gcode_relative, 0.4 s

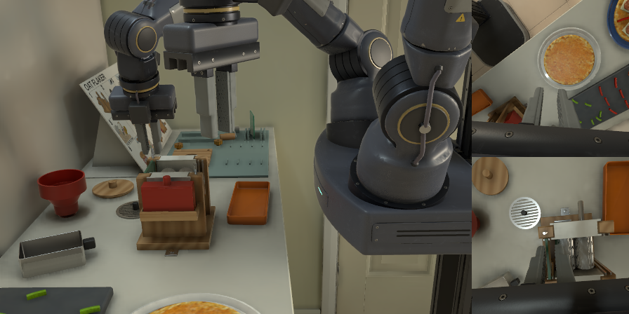R 498 45 1012, 0 -26 -96, -100 0 0, 12. L 341 350 1142, 0 0 -100, 64 77 0, 19. Base. Camera 288 909 1304, 5 -94 -34, -100 -4 -4

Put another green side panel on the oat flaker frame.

T1 G91 G1 X-28.4 Y-82.8 Z16.8 A2.1 B0.1 C1.4 S19.5
T2 G91 G1 X-0.2 Y-0.3 Z0.2
